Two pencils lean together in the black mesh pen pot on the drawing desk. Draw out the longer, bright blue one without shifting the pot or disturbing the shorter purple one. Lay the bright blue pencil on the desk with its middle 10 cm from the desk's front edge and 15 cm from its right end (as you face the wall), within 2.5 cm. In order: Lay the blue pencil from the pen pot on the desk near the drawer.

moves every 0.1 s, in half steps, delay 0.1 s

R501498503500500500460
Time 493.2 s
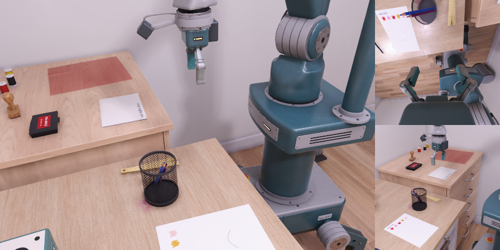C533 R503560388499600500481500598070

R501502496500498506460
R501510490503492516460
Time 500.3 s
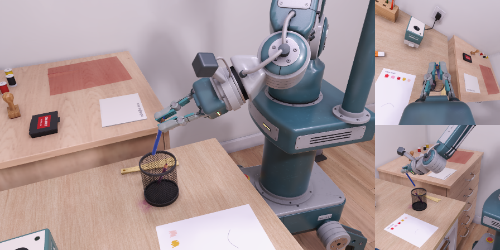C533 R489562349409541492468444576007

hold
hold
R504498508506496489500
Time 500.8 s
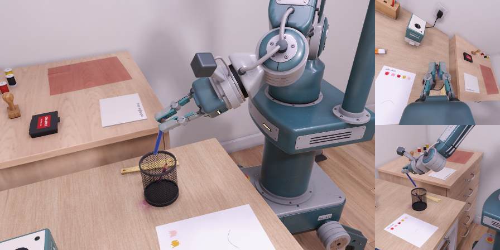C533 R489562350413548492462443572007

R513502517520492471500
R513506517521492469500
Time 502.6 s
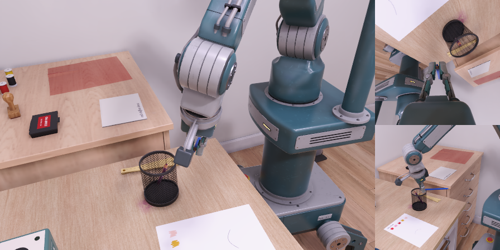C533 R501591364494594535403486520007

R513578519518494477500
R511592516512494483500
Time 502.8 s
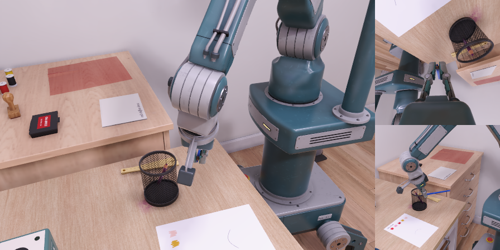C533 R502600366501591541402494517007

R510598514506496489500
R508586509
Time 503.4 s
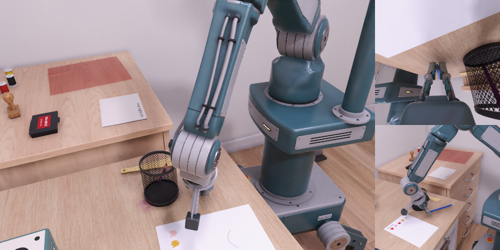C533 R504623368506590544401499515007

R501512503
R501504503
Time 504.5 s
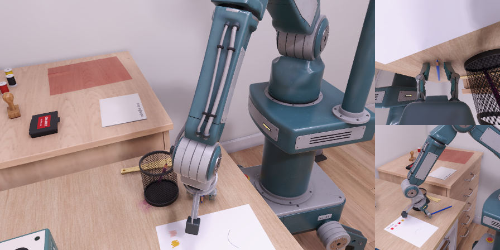C533 R504625368505590544401498515031

R502472494
R499448489
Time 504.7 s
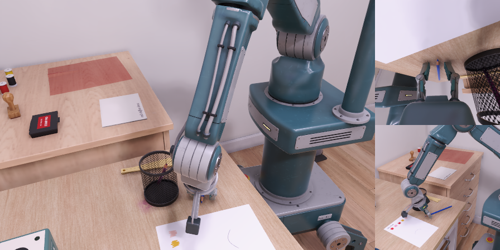C533 R504622367505590544401498515031

R498428487
R499416483
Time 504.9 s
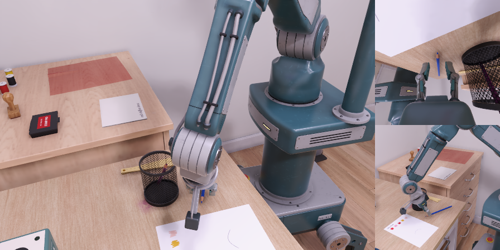C533 R503615366505590544401498515032

R500410481
R499414483
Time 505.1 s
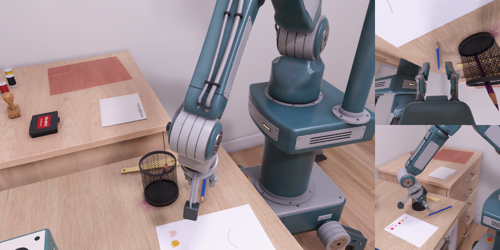C533 R503606364505590544401498515032

R498428487
R501452492
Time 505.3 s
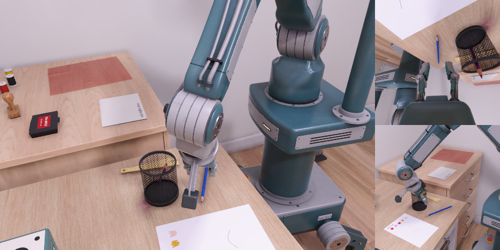C533 R503598362505590544401498515032

R501478498
hold
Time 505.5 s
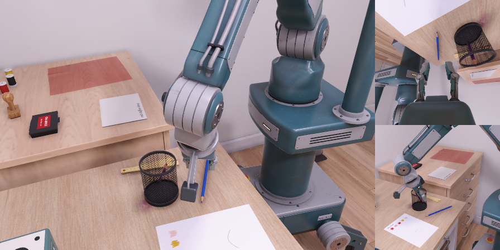C533 R503596361505590544401498515032

R501498503
hold
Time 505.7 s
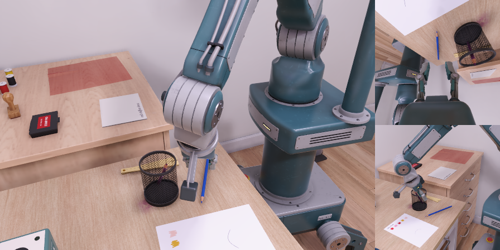C533 R503596361505590544401498515032

hold
hold
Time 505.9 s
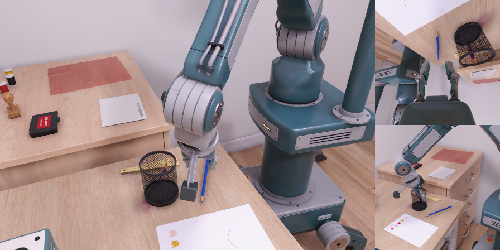C533 R503596361505590544401498515032

hold
hold
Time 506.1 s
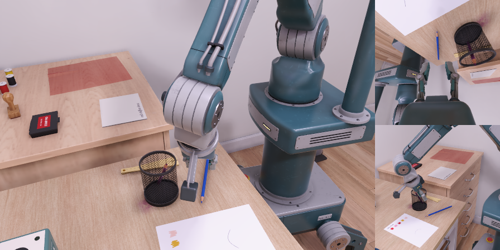C533 R503596361505590544401498515032

hold
hold
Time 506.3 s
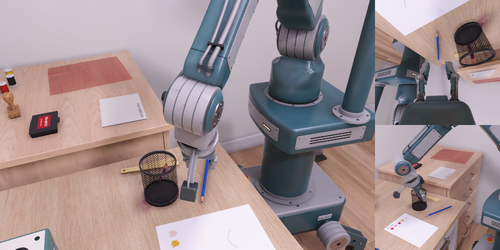C533 R503596361505590544401498515032

done
